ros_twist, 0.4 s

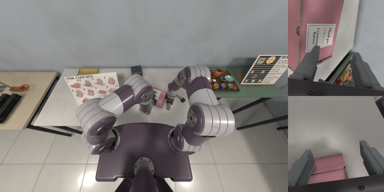R 360 -222 115, -11 -10 -99, -90 43 6, 86. L 411 -79 173, 77 -31 -56, 52 -21 83, 60. Base. Head 0 60. Camera 9 -1 865, 50 0 -87, 0 -100 0

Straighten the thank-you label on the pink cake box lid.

finished: true
